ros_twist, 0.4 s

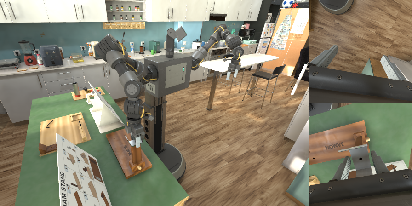R 396 -541 1069, 0 0 -100, 99 -14 0, 52. L 344 454 1190, 0 0 -100, 0 100 0, 110. Base. Camera 945 -859 1638, -68 55 -48, 62 78 1

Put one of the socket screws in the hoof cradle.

right_twist: {linear: {x: 0.001, y: -0.001, z: 0.156}, angular: {x: -0.01, y: -0.01, z: 0.02}}
right_gripper: {position: 0.022}
left_twist: {linear: {x: 0.000, y: 0.000, z: 0.000}, angular: {x: 0.00, y: 0.00, z: 0.00}}
left_gripper: {position: 0.110}
cmd_vel: {linear: {x: 0.000, y: 0.000}, angular: {z: 0.000}}
